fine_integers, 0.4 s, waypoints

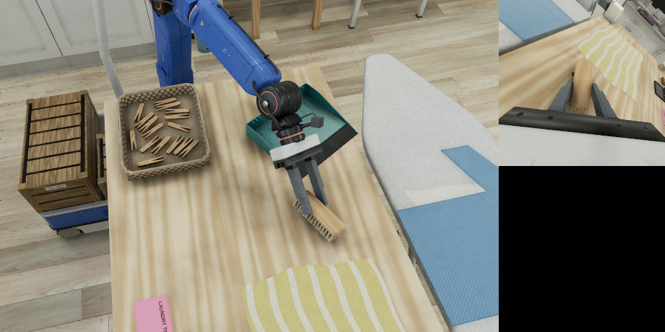R 562 -830 41, 15 -79 -60, -84 -42 34, 47. Camera 302 -1303 960, 11 56 -82, 98 -22 -1
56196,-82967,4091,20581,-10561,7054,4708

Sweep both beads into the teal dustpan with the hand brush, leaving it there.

60521,-81722,4159,22489,-7247,8620,3522
